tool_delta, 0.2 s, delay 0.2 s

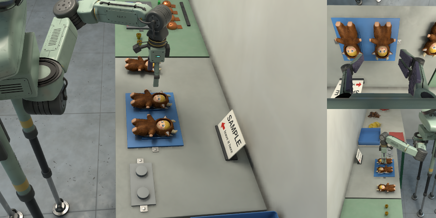R 27 727 893, 0 100 0, -12 0 99, 90. Base. Camera 899, 6 71 70, 100 -8 0

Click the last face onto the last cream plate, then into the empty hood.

done
